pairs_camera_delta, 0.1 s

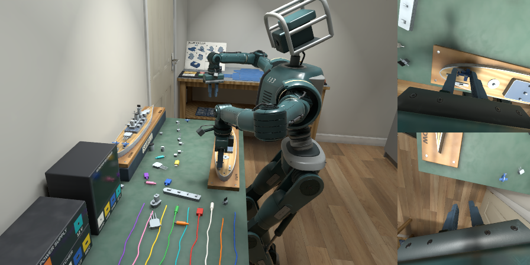R 82 -220 1695, -2 91 42, -95 12 -29, 25. L 84 116 1153, -4 91 42, 10 -41 90, 31. Base. Camera 655, 3 -91 -42

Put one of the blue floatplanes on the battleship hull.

L: position x=+1 y=+5 z=+1 rotation rx=+0.0 ry=+0.5 rz=+0.2 grip=-5 | base forward=+0 left=+0 turn_left=+0.0
